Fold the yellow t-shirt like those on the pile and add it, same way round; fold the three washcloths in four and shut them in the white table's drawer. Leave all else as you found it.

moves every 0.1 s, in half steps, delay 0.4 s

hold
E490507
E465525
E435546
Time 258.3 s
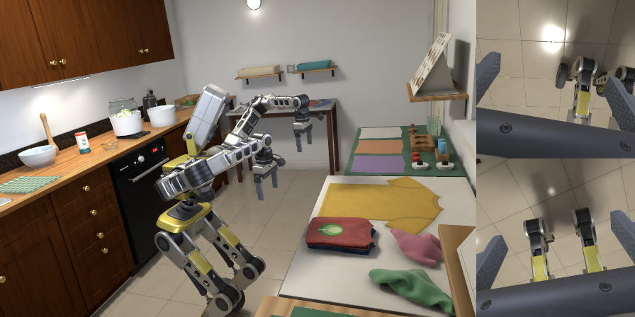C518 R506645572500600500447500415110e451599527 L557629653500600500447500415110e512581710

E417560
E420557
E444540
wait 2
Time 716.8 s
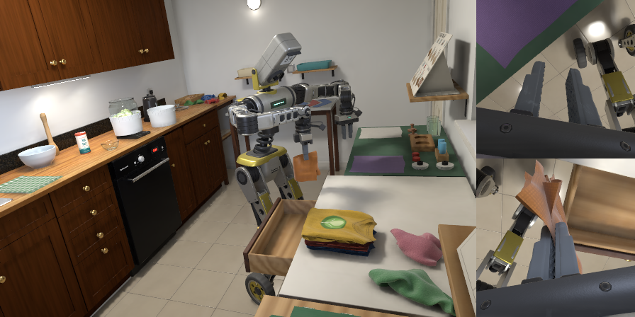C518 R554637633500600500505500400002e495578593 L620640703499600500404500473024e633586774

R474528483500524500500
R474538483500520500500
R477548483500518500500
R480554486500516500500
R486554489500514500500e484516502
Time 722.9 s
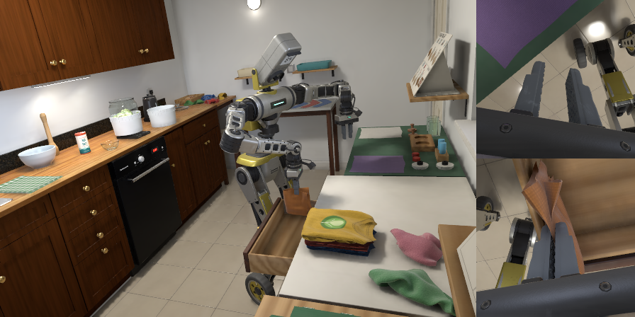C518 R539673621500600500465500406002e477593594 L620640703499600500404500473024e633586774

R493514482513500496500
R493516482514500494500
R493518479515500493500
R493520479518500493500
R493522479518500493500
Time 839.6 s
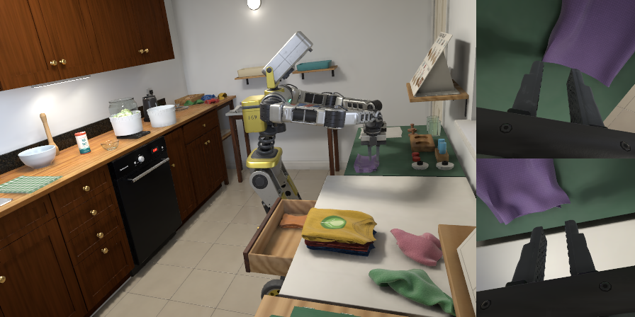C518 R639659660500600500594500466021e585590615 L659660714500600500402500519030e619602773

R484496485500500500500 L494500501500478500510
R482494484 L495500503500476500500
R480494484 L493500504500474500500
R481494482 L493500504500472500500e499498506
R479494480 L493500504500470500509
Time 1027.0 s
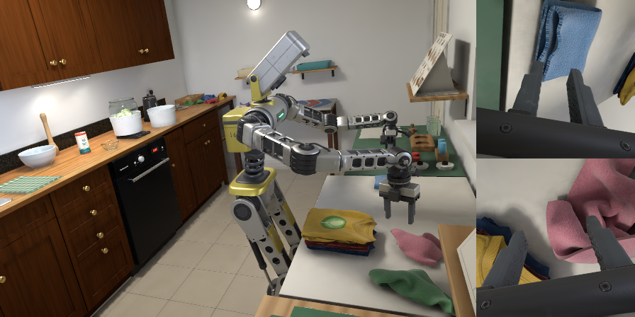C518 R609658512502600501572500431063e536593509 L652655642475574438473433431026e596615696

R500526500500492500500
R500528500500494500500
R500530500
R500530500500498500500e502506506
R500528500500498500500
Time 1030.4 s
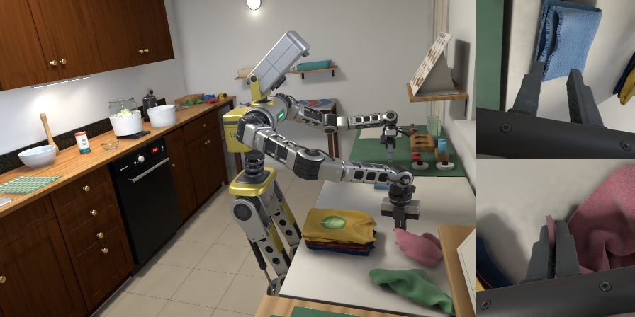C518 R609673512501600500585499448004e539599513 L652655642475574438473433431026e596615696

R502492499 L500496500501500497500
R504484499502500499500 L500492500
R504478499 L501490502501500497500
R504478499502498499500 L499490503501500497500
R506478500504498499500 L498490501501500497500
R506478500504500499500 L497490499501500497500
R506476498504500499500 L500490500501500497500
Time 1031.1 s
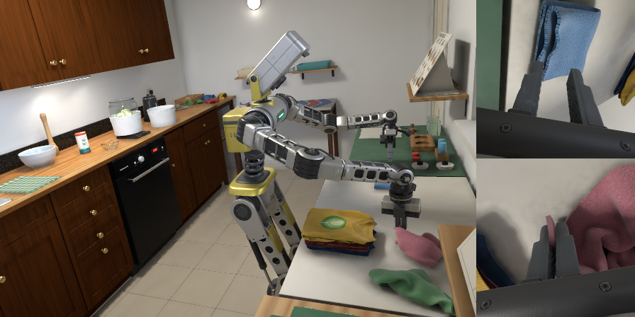C518 R610670512501600501585500448004e539598513 L652654642476575438472434431026e596615697

R506474498504498499500 L498490501503500497500
R506472500504498499500 L498488501502500495500
R506472500504500499500 L497486499
R508470499503500497500 L498486501501500497500
R508468499506498498500 L497486499502500495500
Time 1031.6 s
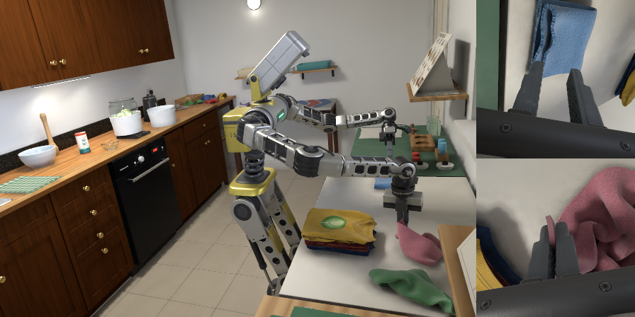C518 R611664511503600504586500449004e539596512 L652651643478576439470435430026e596615699

R505466502506498498500 L496486499502500495500
R505464502506498498500 L496484499502500495500
R504460501506498498500 L496482501502500495500
R503460501505498496500 L496482499502502493500
R504458505504498494500e490482491 L495482498502502489500
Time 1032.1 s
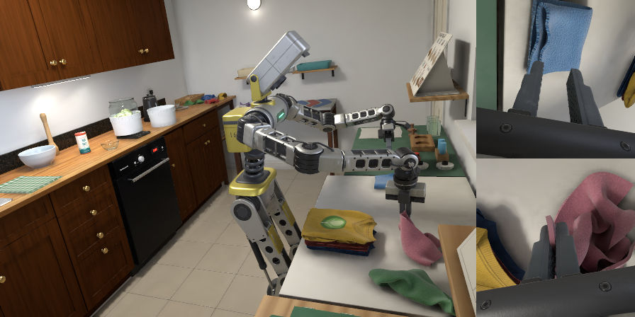C518 R613656511504600508587500450004e539593511 L651647642481578441467438428026e595615701

R503454508505496492500e487482488 L493482498501502485500
R504454511507496489500e480484486 L493482498498502482500
R505452513508496487500e482484485 L492482496497502480509
R506450517508496487500 L489482493497502480500
R507450519508496487500 L488480491497502480500
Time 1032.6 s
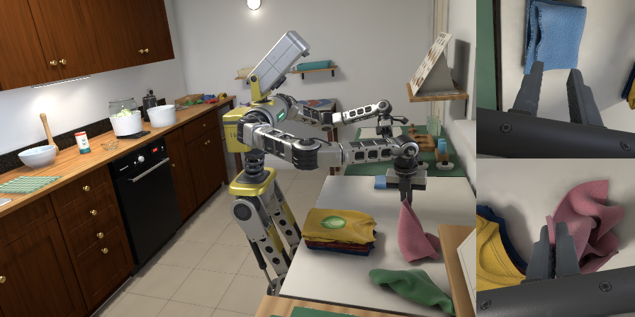C518 R615645512509599513587499451004e538589510 L650642642487581443462443427026e594614704

R511450524508494487500 L486480490499502479500
R511448524508494487500 L485480488498502477500
R510448526508494487500 L485482488498502477500
R510448526508494487500 L484482486496504478500
R511448526507494485500 L483482487496506476500
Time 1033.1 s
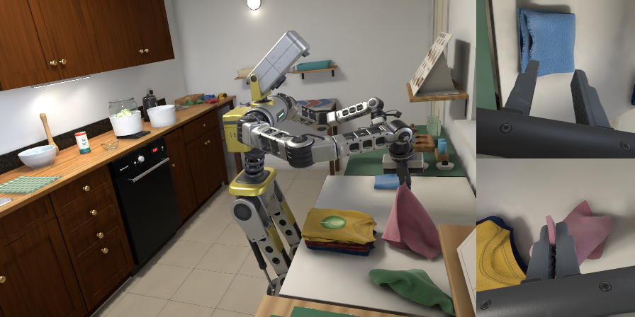C518 R616631517520596520588491454004e533585506 L647637641502581441450449430035e589615711

R510450528507494485500 L482482485494506477500
R507450531507494485500 L481484483491508476500
R506450534505494485500 L481484482489512474510
R505452537505492485500e497488497 L479482478488512472500
R504452539507492485500e494484496 L478482476488512472500
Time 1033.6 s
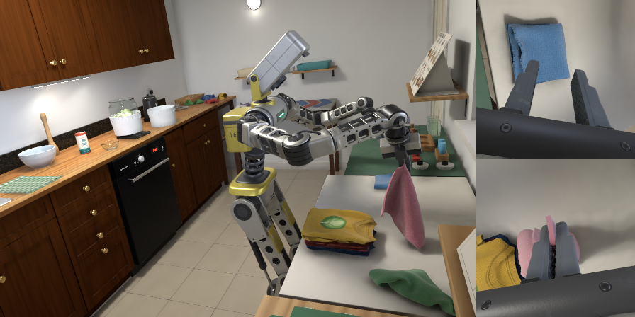C518 R619618523530591527589484458004e532583505 L643633638516577438439459432035e584616717

R501454538508494487500e496490495 L477486477489512474500
R501456538506494487500 L476486475489510474500e477506513
R501458538506492487500 L476488475489510476500
R500460536506494487500 L476490475489510476500
R501464532506494487500 L478496476489510476500
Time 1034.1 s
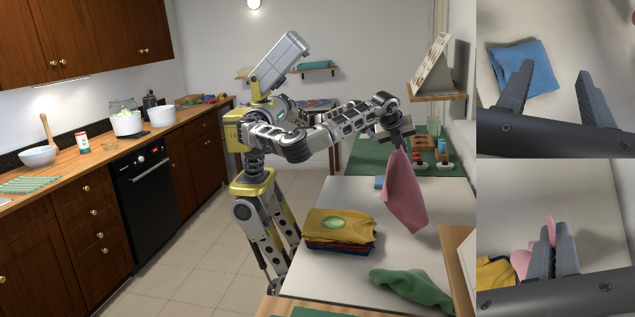C518 R620604533541584535588473462004e530580504 L637628632528564428423471444045e578619721

R500466530504494488500 L479498478490510478505
R499468528502496487500 L479498478489512483500
R499470526500498487500 L480498480487512488500
R497472522500498487500 L480500480488512490500
R499474522500498489500 L480500480490512491500
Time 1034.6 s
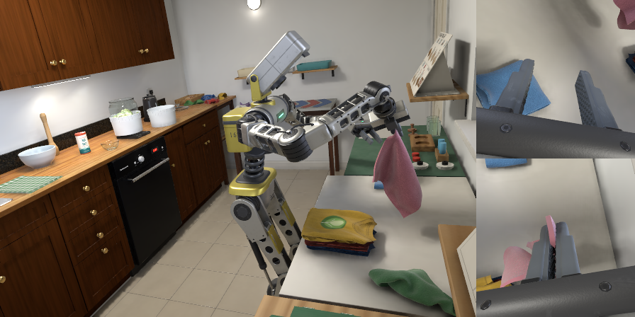C518 R621593543548577542587465466004e529578504 L630625625533549419412484454045e571621724

R499476520498498490500 L482500481490510491500
R499478520498498490500 L483500483490510491500
R498478518498498490500 L483502483491510493500
R499480515499498492500 L484500485491508493500
R499482515499498492500 L486500484491508493500
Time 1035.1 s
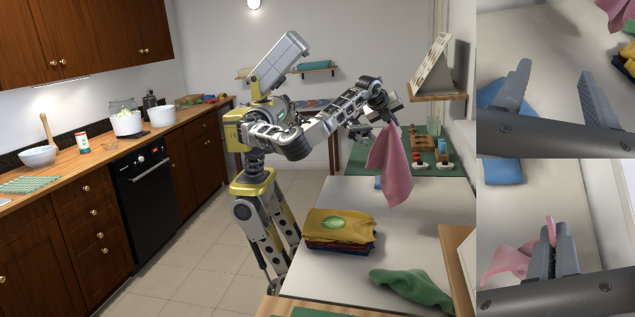C518 R620585550555571543583456467003e529578504 L625625619529536411407491466050e567625724

R499484515499500492500 L486500486492508495500
R498486513500500494500 L486500486494506494500
R498486511500498494500 L487500488494506494500
R498486511498498494500 L487500488494506494500
R500488511498500494500 L487500488494506494500
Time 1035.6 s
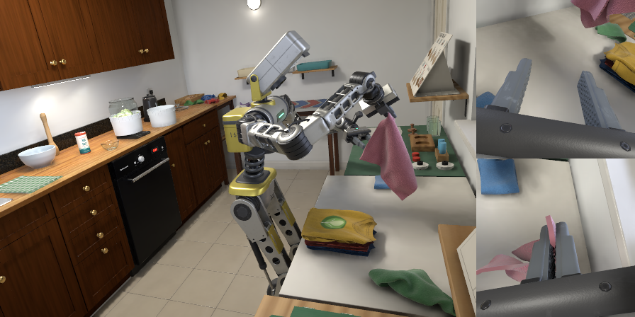C518 R620580554559568544580449469003e529577504 L621625615524527407404495473050e565628722

R500488511500500494500 L490500489494506496500
R497488510500500494500 L490500489496506495500
L494500494497504497500
hold
L500500500
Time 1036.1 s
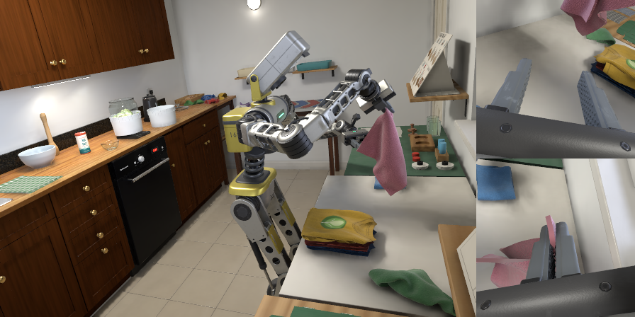C518 R620576557563564543578445470003e529576504 L617625612520519404402499480050e563632720

hold
hold
hold
hold
hold
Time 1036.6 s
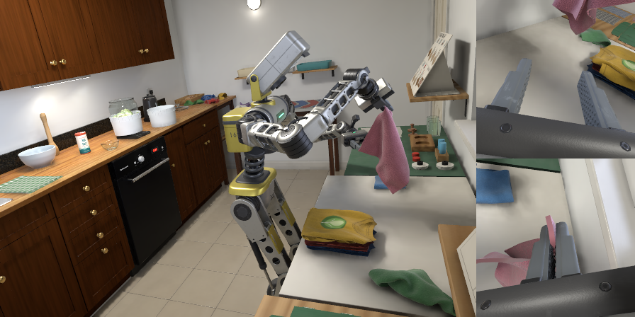C518 R619575558564563543576443470003e529575504 L616625611518517403402500482050e562633718

hold
hold
hold
hold
hold
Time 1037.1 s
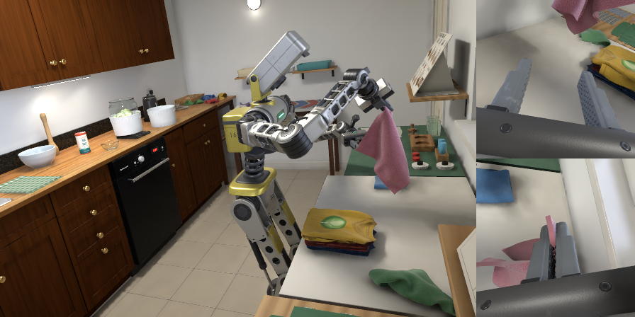C518 R619575558564563543576443470003e529575504 L616625611518517403402500482050e562633718

hold
hold
hold
hold
hold
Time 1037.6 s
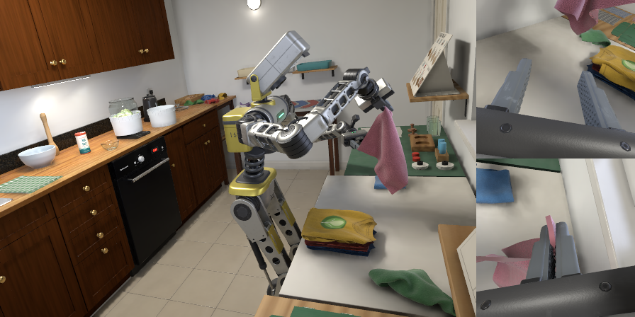C518 R619575558564563543576443470003e529576504 L616625611518517403402500482050e562633718

hold
hold
hold
hold
hold
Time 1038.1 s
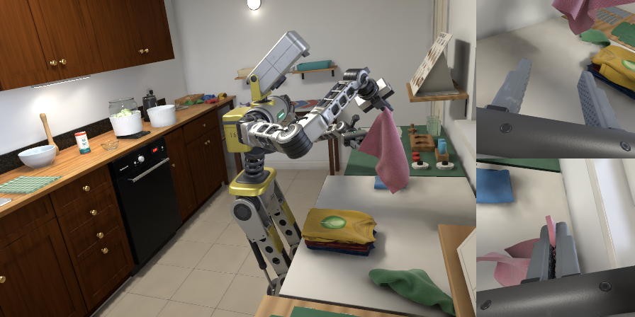C518 R619575558564563543576443470003e529575504 L616625611518517403402500482050e562633718

hold
hold
hold
hold
hold
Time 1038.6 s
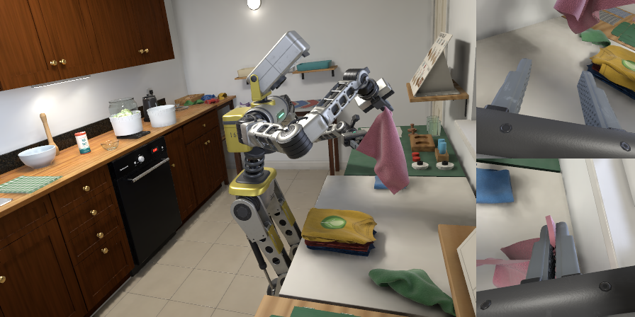C518 R619575558564563543576443470003e529575504 L616625611518517403402500482050e562633718

hold
hold
hold
hold
hold
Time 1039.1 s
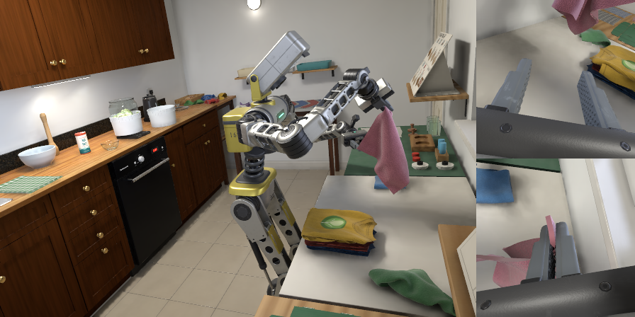C518 R619575558564563543576443470003e529575504 L616625611518517403402500482050e562633718

hold
hold
hold
hold
hold
